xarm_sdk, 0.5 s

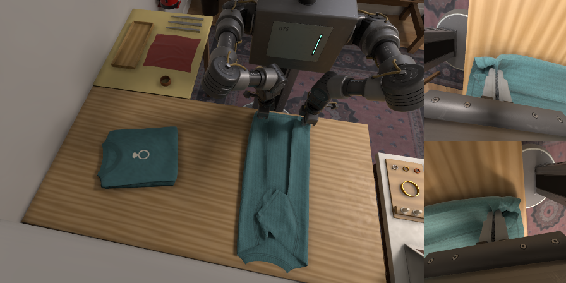R 305 -79 51, -6 0 -100, -100 0 6, 3. L 305 122 51, -6 0 -100, 100 1 -6, 2. Base. Camera 960 -161 1016, -44 -11 -89, -19 98 -3
right.set_servo_cartesian([304.9, -79.2, 51.2, 176.7, 0.1, -90.0])
right.set_gripper_position(20)
left.set_servo_cartesian([304.6, 122.0, 51.2, -176.5, -0.1, 90.3])
left.set_gripper_position(19)
base.move(0.0, 0.0, 0.0)

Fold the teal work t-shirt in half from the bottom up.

right.set_servo_cartesian([304.4, -78.7, 64.5, 175.4, 0.0, -90.0])
right.set_gripper_position(0)
left.set_servo_cartesian([303.7, 122.2, 64.8, -175.4, -0.2, 90.2])
left.set_gripper_position(0)
base.move(-0.1, 0.0, 0.0)
